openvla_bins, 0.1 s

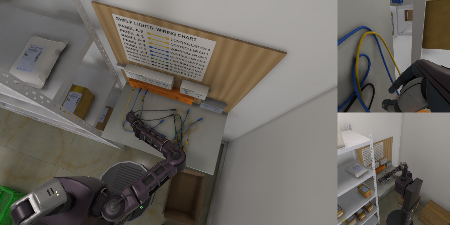R -214 14 1130, 18 -41 89, -96 -26 8, 6, tips 13 26 105, 13 52 106, 5 36 62, -9 33 56, -18 33 50. Base. Camera 1977, 1 -33 -94

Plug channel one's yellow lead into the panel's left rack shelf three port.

131 127 134 128 128 128 21 128 128 128 128 128 128 128 128 128 128 128 128 128 128 128 128 128 128
